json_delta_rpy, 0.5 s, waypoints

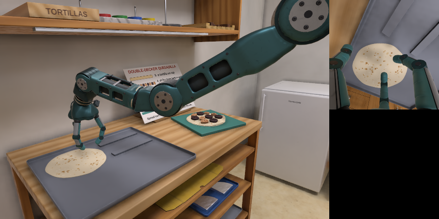R 678 152 56, 0 0 -100, -100 8 0, 85, tips 0 -87 150, 29 16 153, -28 16 153. Base. Camera 13 546 384, 59 -76 -28, -79 -61 -3

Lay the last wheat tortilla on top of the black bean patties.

{"arm": {"position": {"x": 1.0, "y": -1.1, "z": -16.6}, "grip": 0.64, "thumb": {"thumb_x": 0.0, "thumb_y": -15.0, "thumb_z": -5.9}, "index": {"index_x": -0.1, "index_y": 0.4, "index_z": -0.1}, "middle": {"middle_x": -0.4, "middle_y": -0.4, "middle_z": 0.0}}, "base": {"forward": 0.1, "left": 0.0, "turn_left": 0.0}}
